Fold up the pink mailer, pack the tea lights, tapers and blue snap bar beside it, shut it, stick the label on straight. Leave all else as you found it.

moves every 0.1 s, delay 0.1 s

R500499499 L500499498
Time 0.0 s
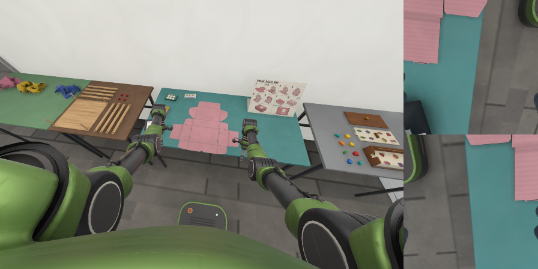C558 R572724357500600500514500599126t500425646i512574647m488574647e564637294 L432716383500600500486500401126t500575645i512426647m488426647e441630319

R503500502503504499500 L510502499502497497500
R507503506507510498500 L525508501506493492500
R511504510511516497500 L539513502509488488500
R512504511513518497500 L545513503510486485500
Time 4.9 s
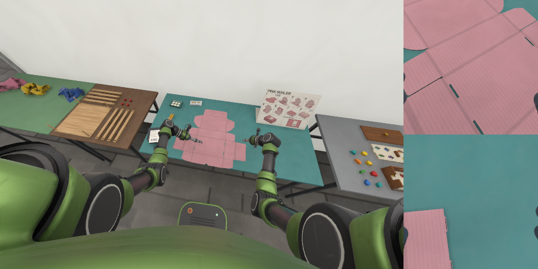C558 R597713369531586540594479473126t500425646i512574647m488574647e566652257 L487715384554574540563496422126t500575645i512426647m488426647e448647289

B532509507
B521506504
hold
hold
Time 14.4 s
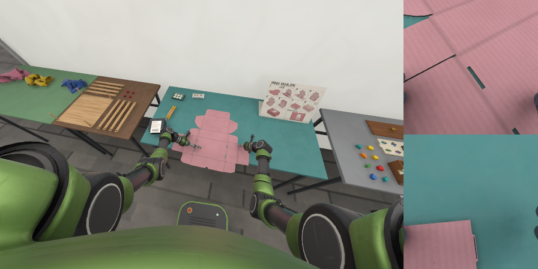C557 R592729367531586541594479473126t500424645i512574647m488574647e564653261 L485730382554574541562497422126t500575645i512426647m488426647e446645299

R504501494t500504502 L502501493
R507501490t500505502 L505501489
R509501488499499499500 L507501486m500494497
R510501488t500507503 L508500485
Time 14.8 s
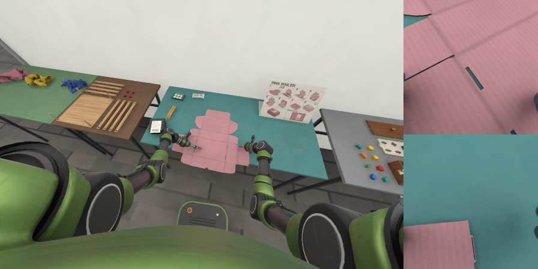C557 R593729365531586541594480473126t500422644i512574647m488574647e564653260 L486730380554574541563498422126t500575645i512426647m488424646e446646296

R508501490t500508503 L506500488m500496498
Rt500509504 L504500492
R503501497
Rt500509504 Lm500497499
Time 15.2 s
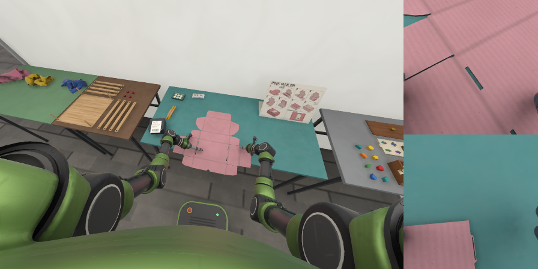C557 R595729363530586541594480474126t500423644i512574647m488574647e564653258 L488730377554574541563497422126t500575645i512426647m488424646e447648292

Rt500509504 Lm500498499
Rt500510504
Lm500498499
R502500500t500510504 L499500500m500499499
R504492509t500510504 L497495506500499499500m500499500
R505482519499500499500t500511504 L493489512501499498500
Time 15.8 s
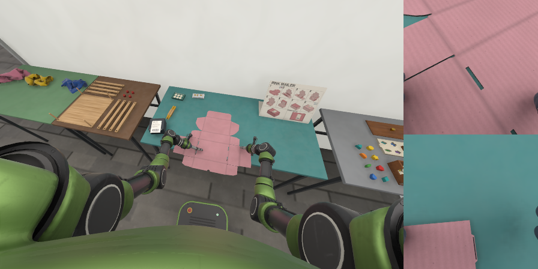C557 R595729363530586541594480474126t500424645i512574647m488574647e564653258 L489730377554574541563497423126t500575645i512426647m488425646e447648291

R506472522496500501500 L490489509504499496500
R504467517492500504500t500504501 L489492499509500493500m500501500
R503465506487500507500t500500499 L489499484513501489500
R502463498484500510500t500497499 L489501475517501487500
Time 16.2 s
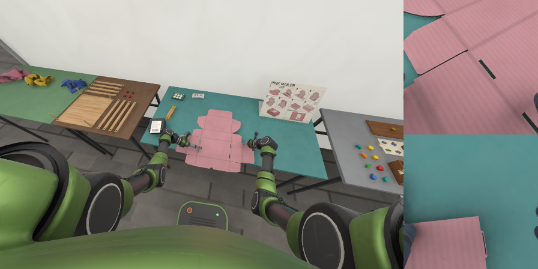C558 R597722368529588537595480475123t500433649i512574647m488574647e566652264 L486727379556570544564498423126t500575645i512426647m488424646e446648291

R502463492481500511500t500495498 L489503471518501486500
R503464491481500512500t500494498 L489504471518501486500
R503465492480500512500t500494498 L490506474517501487500
R502465493480499512500 L491508477515501488500
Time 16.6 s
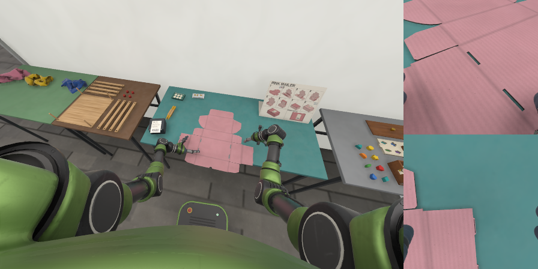C557 R597710367517597519597487478126t500430647i512574647m488574647e571648273 L482728371566550555563503422126t500575645i512426647m488426646e444651283

R502465493480499512500t500497499 L494511483512500492500
R502466492481499512500 L496511489508500496500
R502473493485500510500 L498509494507500501500
R501480494489500507500 L500506497508500505500
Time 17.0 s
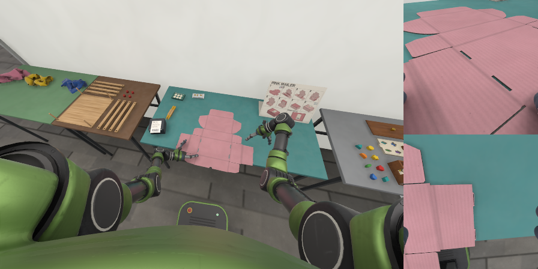C557 R598698364503600496598496481126t500425646i512574647m488574647e577641284 L480731365571533562563508423126t500575645i512426647m488426646e441651282

R501489496 L501503497510499508500
L502502497512498510500
R500498499499500500500 L502501496512497510500
L502500497512496510500m500500501
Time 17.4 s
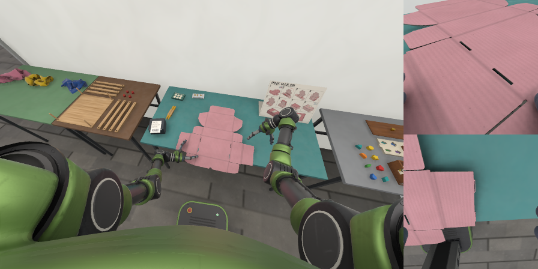C557 R598693363497599487598501481126t500425646i512574647m488574647e580638289 L480731365569531565563520425126t500576645i512426647m488426646e442652279

L501500497512495510500m500501501
L501500497513494509500
L502501497514494509500
R499500500 L502501497514493508500
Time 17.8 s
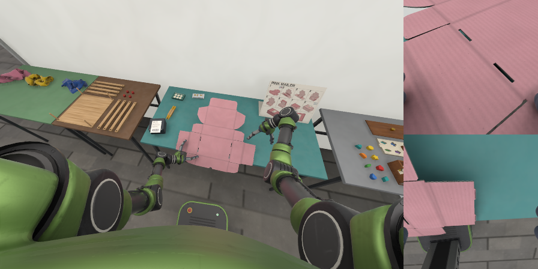C557 R598693363497599486598500481126t500425646i512574647m488574647e580638290 L480730364563528572563535431126t500576645i512426647m488426647e445655270

L502501497513492507500
L501500497513492507500t500499501
L501500497513491506500m500502501
L502500497514491505500
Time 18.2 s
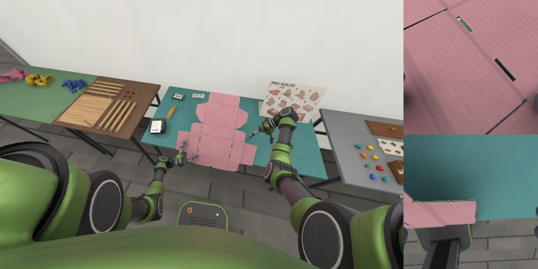C557 R598693364497599486598500481126t500425646i512574647m488574647e580638290 L480729363556521580565548441126t500576645i512426647m488425646e447655262

L502500498514491504500
L502500498513491504500t500498500
L501500499510492503500m500503501
L501500500508493502500
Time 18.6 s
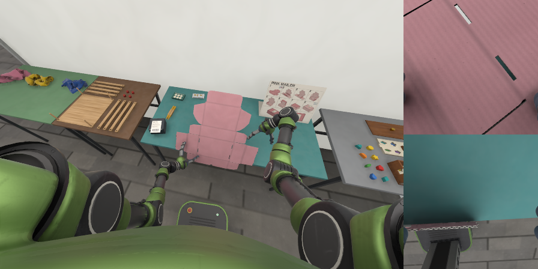C557 R598693363497599486598500481126t500425646i512574647m488574647e580638290 L481729361548511587567559455126t500575646i512426647m488425647e447656256

hold
L500499503503497501500m500504501
hold
Lt500498501
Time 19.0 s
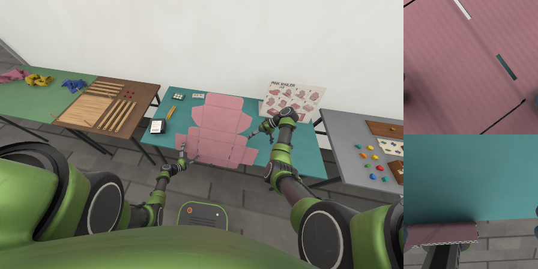C557 R598693363497599486598500481126t500425646i512574647m488574647e580638290 L480729360544507590568562462126t500576645i512426647m488425646e447656253

hold
Lm500504502
Lt500497502
R500500500
hold
R500501501
Lt500497501m500505501
R499500500 Lt500496501
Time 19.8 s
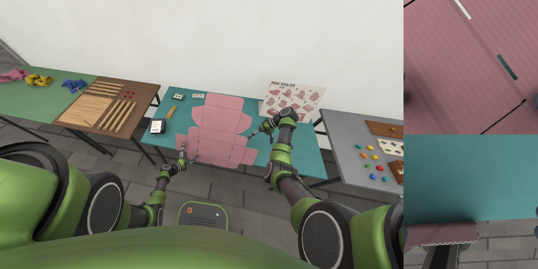C557 R598693364497599486598500481126t500425646i512574647m488574647e580638290 L480729360544507590568562462126t500576645i512426647m488425647e447656253

hold
Lm500504502
R504500499 L500500504501499500500t500496502
R512500497 L500500505499501500500
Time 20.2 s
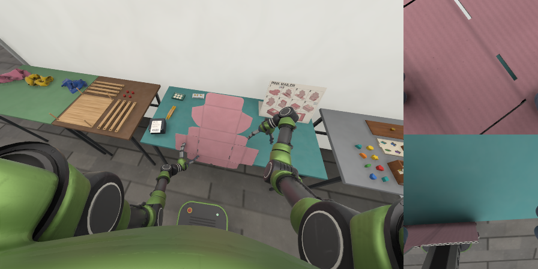C557 R598693364497599486598500481126t500425646i512574647m488574647e580638290 L480729360544507590568562462126t500575645i512426647m488426646e447656253

R516500496 L500500507496502500500
L500500508493504499500
L499501509492505499500
L499501509491506498500
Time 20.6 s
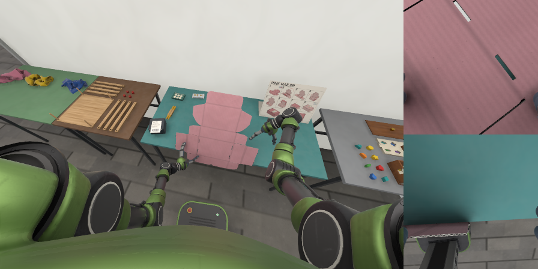C557 R602693363497599486598500481126t500425646i512574647m488574647e582637290 L480729361548512587567559455126t500575646i512426647m488426647e447656255

R500499500 L499502509491506497500
L499503509490506497500
L499503508490505497500
L499503508490505496500
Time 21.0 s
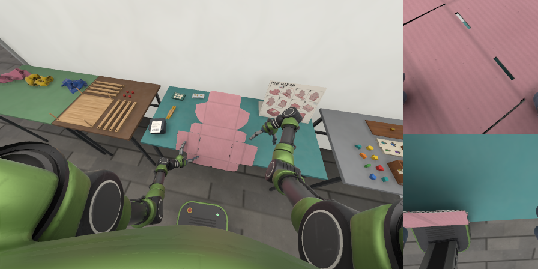C557 R602693363497599486598500481126t500425646i512574647m488574647e582637290 L480729362556521580565550442126t500575646i512426647m488426647e447656260

L499504507490504496500t500497501
L499505506490504496500
L499505504491503496500
L498506501491503496500
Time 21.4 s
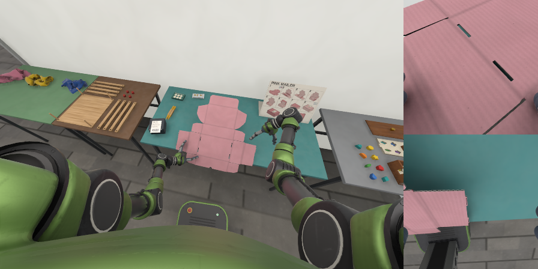C557 R602693363497599486598500481126t500425646i512574647m488574647e582637290 L480730363563527573563537432126t500575645i512426647m488426647e445655267

L498506498492503496500
L497506495493502497500t500498501
L497506492494502497500m500503501
L496506491494501497500
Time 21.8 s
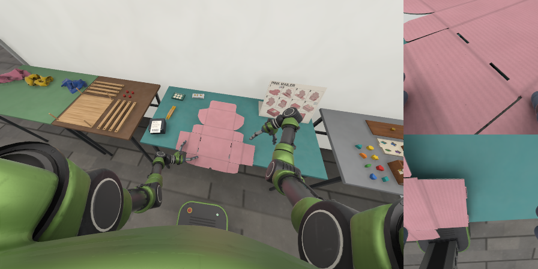C557 R602693362497599486598500481126t500425646i512574647m488574647e582637289 L479731363567530568563526427126t500572646i512426647m488427647e444654273

L497505491493501496500t500501500m500502500
L497504492493501496500t500502499m500501500
L498502493493501496500t500503499
L498501495493501496500m500499500
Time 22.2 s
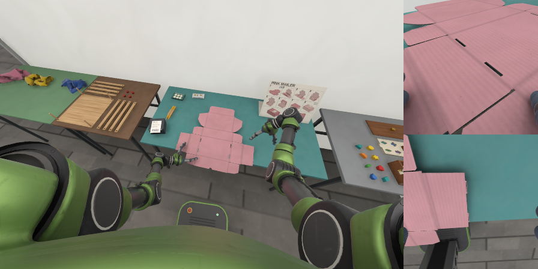C557 R602693362497599486598500481126t500425646i512574647m488574647e582637289 L479732360570531565563516424126t500572647i512426647m488428647e443653275

L499500496494501496500t500504499
L499500498495501497500
Lt500503499
hold
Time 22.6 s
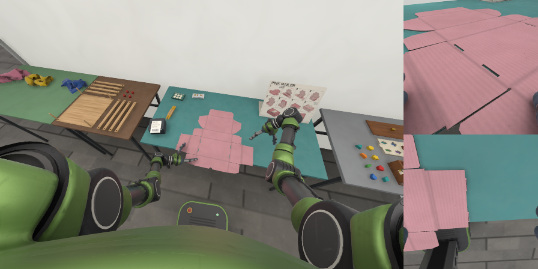C557 R602693362497599486598500481126t500425646i512574647m488574647e582637289 L478732359572532562563508423126t500575646i512426647m488427647e442653277

Lt500502498
Lm500499499
hold
Lt500501499
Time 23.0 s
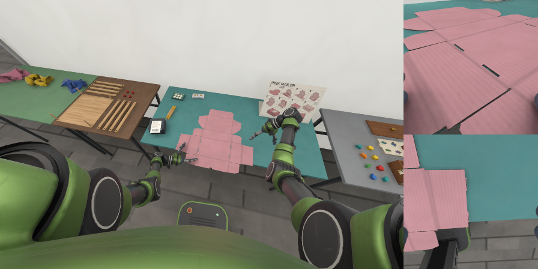C557 R602693362497599486598500481126t500425646i512574647m488574647e582637289 L478732359572532562563508423126t500576645i512426647m488427647e441653278

Lm500498500
Lm500498500
hold
Lt500500501
R499499499
hold
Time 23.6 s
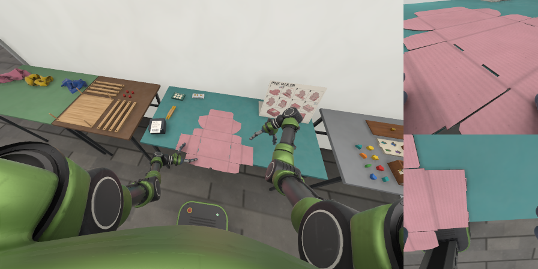C557 R602693362497599486598500481126t500425646i512574647m488574647e582637289 L478732359572532562563508423126t500576645i512426647m488426647e441653278

Lm500498499
hold
R499501499501500500500 L500499500
R499511503507500496500 L502493504497500502500t500499500
R498523506513501492500 L505486512495500504500
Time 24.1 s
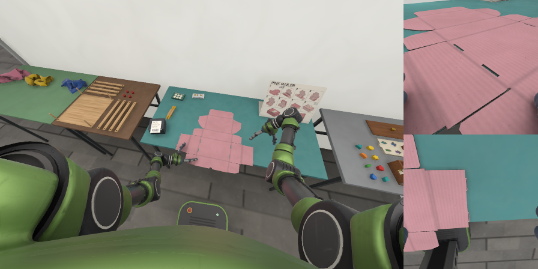C557 R602694362497599487598500481126t500425646i512574647m488574647e582637289 L478732359572532561563508422126t500576646i512426647m488426647e441653278

R497533509517501489500 L511484524490500507500
R497535510519501488500 L515486535487499510500m500501500
R497536510520501488500 L519491542484499513500
R497537510520501488500 L520493547483499514500
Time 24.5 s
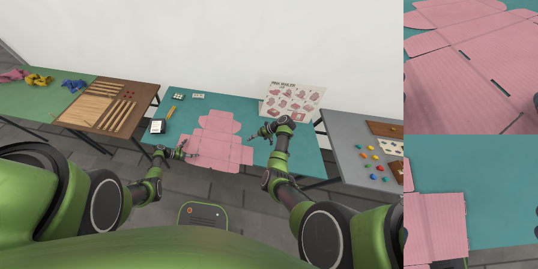C557 R602704366509599506598492480126t500425646i512574647m488574647e577643282 L482728368568546557562505422126t500575646i512426647m488426646e443653278

R497537510520501488500 L520494547482500514500
R497537511520501488500 L519494546482500513500
R497535510519501488500 L516495538485500511500
R497531508517501489500 L512496527489500509500
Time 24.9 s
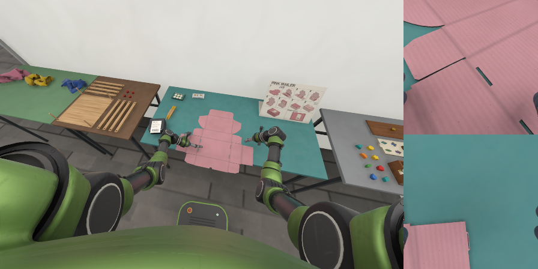C557 R601715370522594525596484476126t500425646i512574647m488574647e572648273 L488727382560565547562499422126t500575646i512426647m488426646e446647295

R498521505512501492500 L507497514
R498512502508500496500 L503497505497500503500
hold
hold
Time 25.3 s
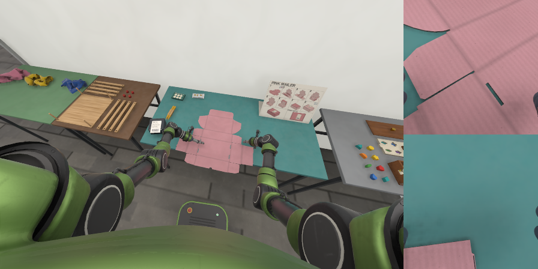C557 R601724373531586540594479472126t500425646i512574647m488574647e568650268 L491726389554574540562496422126t500575646i512426647m488426646e448640306

L499499499
hold
hold
L500499499
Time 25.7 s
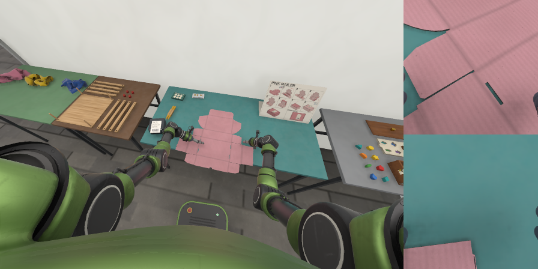C557 R601725373531586540594479472126t500425646i512574647m488574647e568650268 L491726389554574540562496422126t500575646i512426647m488426646e448640307

hold
R499503499 L500503499
R499510499 L500509499
R497513497 L500513497
R495512494 L500511493
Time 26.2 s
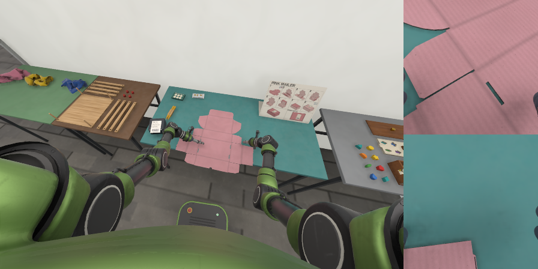C557 R601726373531586540594479472126t500425646i512574647m488574647e568650268 L491728389554574540562496422126t500575646i512426647m488426646e448639309

R493507489 L500507487
R492502484 L498502479
R492501481 L497500475500499500500
R494500483499499499500 L497499477
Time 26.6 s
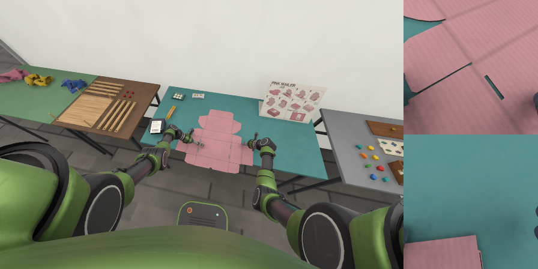C558 R599729370531586541594479472126t500425646i512574647m488574647e567651265 L491731386554574540562497422126t500575646i512426647m488424645e448640306

R496500489 L498499485m500503502
hold
Lm500503502
R500501499
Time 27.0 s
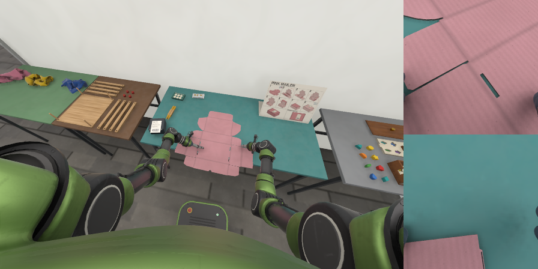C557 R597729367531586540594479473126t500425646i512574647m488574647e566652262 L490730381554574541563497422126t500575646i512426647m488424646e448645298

L500500498m500504501
hold
R502494501 L499496498501500499500m500504501
R507482505499500500500 L497489498502500498500
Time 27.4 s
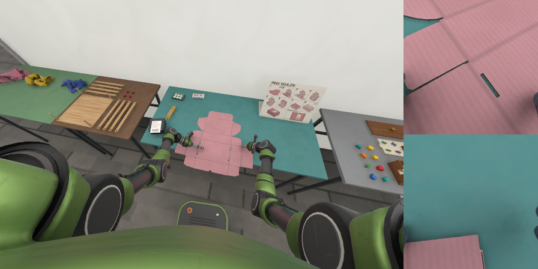C557 R597729366531586540594479473126t500425646i512574647m488574647e566652262 L490731381554574541563497422126t500575646i512426647m488425646e448646297

R510470507496500502500 L495486494506500495500m500504501
R509464504491500505500 L492490486510501491500m500500501
R506462499486500508500 L490497478515501488500m500498500
R503463495483500511500 L489502474517501486500m500498499
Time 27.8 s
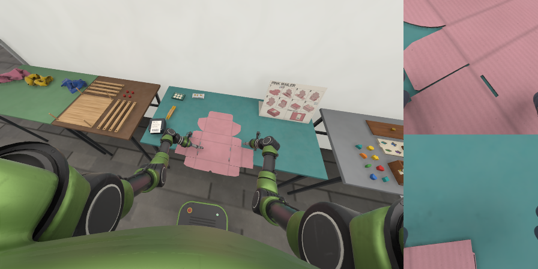C557 R600721368529588537594480474126t500425646i512574647m488574647e567651264 L489727379557569544563498422126t500575646i512426647m488429647e447648291

R503463493481500512500 L489504472518501486500m500499499
R503464492481499512500 L489505472518502485500
R502463491480499512500 L490505473516502487500
R502463491480499512500 L491504478514502489500
